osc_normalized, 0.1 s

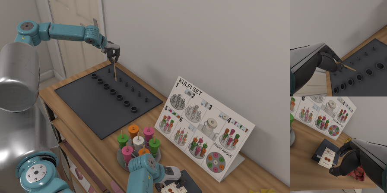R 444 -318 150, 0 0 -100, 98 -19 0, 55, tips 15 12 124, 21 82 125, 4 82 126. L 555 392 236, 1 0 -100, -96 -28 -1, 0, tips 15 -38 125, 16 -56 125, 6 -44 71. Base. Camera 99 -749 1083, 37 65 -67, 87 -49 1

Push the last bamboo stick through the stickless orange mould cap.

[0.000, 0.000, 0.000, 0.000, 0.000, 0.000, -0.16, 0.000, 0.000, 0.000, 0.000, 0.000, 0.000, 0.000, 0.000, 0.000, -0.027, -0.138, 0.006, 0.010, -0.006, -0.018, 1.00, 0.000, 0.000, 0.000, 0.000, 0.000, 0.000, 0.000, 0.000, 0.000, 0.000, 0.000, 0.000]
